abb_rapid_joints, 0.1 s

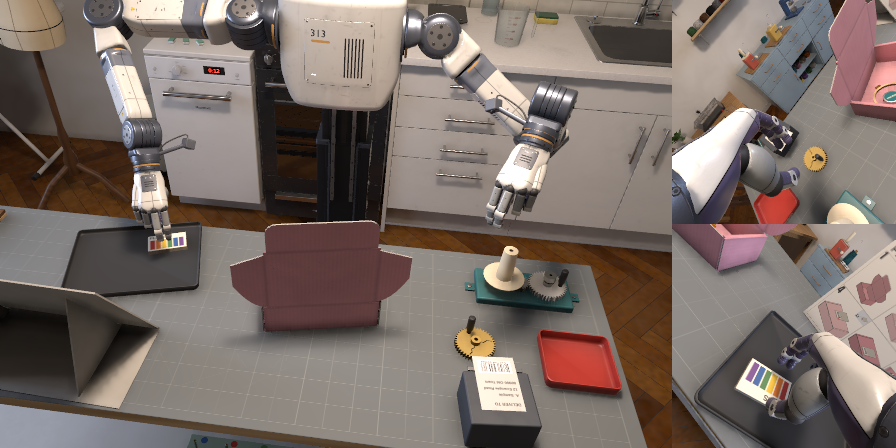R joints 60 91 -98 120 47 -23 31, 399 -375 921, 0 0 -100, 93 37 0, 50, tips 15 14 124, 24 79 126, 7 79 125, -10 40 66, -22 39 59. L joints 20 51 9 116 67 -90 -4, 501 361 1131, 8 -4 -100, -90 42 -9, 35, tips 16 -22 124, 24 -72 125, 7 -72 125, -10 -40 66, -22 -39 59. Torso joints 802. Base. Camera 1390 142 1802, -77 -8 -63, -13 99 2
T_ROB_R: MoveAbsJ [59.5,91.4,-97.6,120.3,47.4,-22.6,31.0], vmax, fine, tool0;
T_ROB_R: g_MoveTo 49.7;
T_ROB_R: Set_thumb [15.3,14.2,124.1];
T_ROB_R: Set_index [23.9,78.7,125.6];
T_ROB_R: Set_middle [6.5,79.1,125.1];
T_ROB_R: Set_ring [-9.9,40.1,65.9];
T_ROB_R: Set_little [-21.8,39.0,59.2];
T_ROB_L: MoveAbsJ [20.2,50.7,9.1,115.8,67.0,-90.1,-3.9], vmax, fine, tool0;
T_ROB_L: g_MoveTo 34.6;
T_ROB_L: Set_thumb [15.5,-22.3,123.9];
T_ROB_L: Set_index [24.0,-71.6,125.0];
T_ROB_L: Set_middle [6.9,-72.2,124.8];
T_ROB_L: Set_ring [-10.1,-40.0,65.9];
T_ROB_L: Set_little [-21.8,-39.1,59.2];
Set_torso [801.9];
Set_base [0.0,0.0,0.0];

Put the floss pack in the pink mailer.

T_ROB_R: MoveAbsJ [59.1,90.9,-98.0,119.8,46.1,-22.1,32.1], vmax, fine, tool0;
T_ROB_R: g_MoveTo 56.6;
T_ROB_R: Set_thumb [15.3,8.2,124.1];
T_ROB_R: Set_index [23.9,84.7,125.6];
T_ROB_R: Set_middle [6.5,85.1,125.1];
T_ROB_R: Set_ring [-10.0,40.2,65.5];
T_ROB_R: Set_little [-21.6,39.0,59.2];
T_ROB_L: MoveAbsJ [20.2,50.7,9.1,115.7,67.0,-90.1,-4.0], vmax, fine, tool0;
T_ROB_L: g_MoveTo 34.5;
T_ROB_L: Set_thumb [15.7,-21.9,124.0];
T_ROB_L: Set_index [23.8,-71.2,125.0];
T_ROB_L: Set_middle [7.2,-72.0,124.8];
T_ROB_L: Set_ring [-10.2,-40.4,65.3];
T_ROB_L: Set_little [-21.0,-38.9,58.4];
Set_base [0.0,-0.1,0.0];
